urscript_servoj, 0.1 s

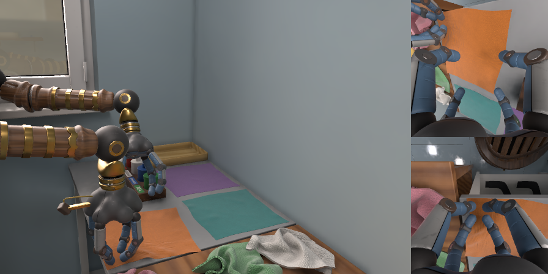R joints -5 -31 12 110 6 -80 -38, 284 -320 804, 0 0 -100, 85 53 0, 26, tips 0 -24 179, 21 0 178, 0 22 179, -22 -2 179. L joints -19 4 -17 85 30 -79 -29, 440 -169 864, -14 -48 -87, -51 79 -35, 113, tips 0 66 179, 66 0 179, 0 -66 179, -66 0 179. Torso joints 629. Base. Camera -47 -1023 1341, 63 72 -30, 76 -65 3
servoj([-0.0922, -0.5385, 0.2177, 1.9177, 0.1104, -1.3880, -0.6708]) # right
rq_move(221) # right
set_thumb([0.000, -0.024, 0.179]) # right
set_index([0.021, 0.000, 0.178]) # right
set_middle([0.000, 0.022, 0.179]) # right
set_ring([-0.022, -0.002, 0.179]) # right
servoj([-0.3358, 0.0690, -0.2895, 1.4761, 0.5166, -1.3761, -0.5017]) # left
rq_move(108) # left
set_thumb([0.000, 0.066, 0.179]) # left
set_index([0.066, 0.000, 0.179]) # left
set_middle([0.000, -0.066, 0.179]) # left
set_ring([-0.066, 0.000, 0.179]) # left
set_torso([0.629])
set_base([0.000, 0.000, 0.0000])

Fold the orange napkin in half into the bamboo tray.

servoj([-0.0884, -0.5412, 0.2275, 1.9429, 0.1308, -1.4108, -0.6792]) # right
rq_move(214) # right
set_thumb([0.000, -0.027, 0.178]) # right
set_index([0.027, 0.000, 0.178]) # right
set_middle([0.000, 0.026, 0.179]) # right
set_ring([-0.026, 0.000, 0.179]) # right
rq_move(107) # left
set_index([0.067, 0.000, 0.179]) # left
set_middle([0.000, -0.067, 0.179]) # left
set_ring([-0.067, 0.000, 0.179]) # left
set_base([0.000, 0.000, -0.0001])
